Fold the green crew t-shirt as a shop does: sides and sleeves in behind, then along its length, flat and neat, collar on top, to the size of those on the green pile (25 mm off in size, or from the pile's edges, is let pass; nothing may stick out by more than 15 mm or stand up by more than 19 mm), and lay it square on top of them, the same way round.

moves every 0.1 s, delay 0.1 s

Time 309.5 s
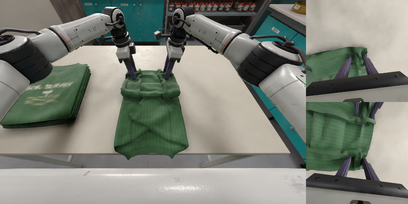C555 R517605368486599501498499600043e565541303 L474605368514599500499500600043e426537304 E500555

R501505497499500500496 L499505496499500500496
L499505497
R501505497500500500496 L499505497499500500496
R501505496 L499505496
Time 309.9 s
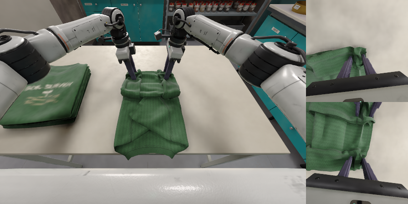C555 R517605367485599501498498600035e566541303 L474605367515599500499500600035e424537303 E500555

R500506497499500500496 L500505496499500501496
R500506497 L500505497
R500505497499500500495 L500505497499500500495
R500505497 L499505496
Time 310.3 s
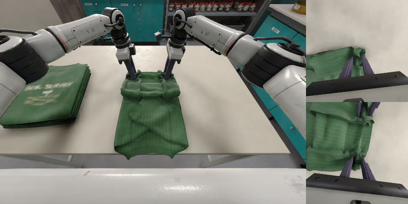C555 R517605366485599501498499600027e567541302 L474605366514599500499500600027e424537303 E500555

R501506497499500500496 L499505497499500500496
R501506497 L499505497
R501506497499500500495 L499505497499500500495
R501505496 L499505496
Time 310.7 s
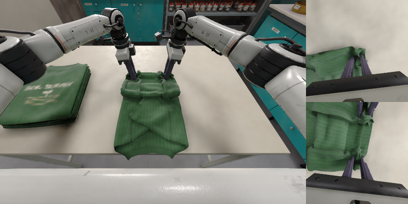C555 R517605365485599501498499600019e569542302 L474605365514599500499500600019e422537303 E500555

R501505496499500499494 L499505496499500500494
R500505496 L499505496
R500506496499500500493 L500505496499500500493
R501506496499500500493 L500505495499500501493
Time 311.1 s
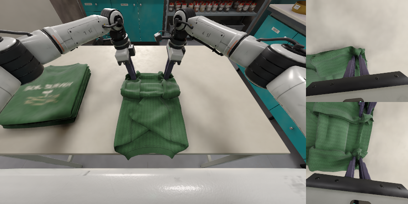C555 R517605364485599501498498600008e570542302 L474605364515599500499500600008e421537303 E500555

R501505496 L499505496
L499505497499500500500
R501506498
hold
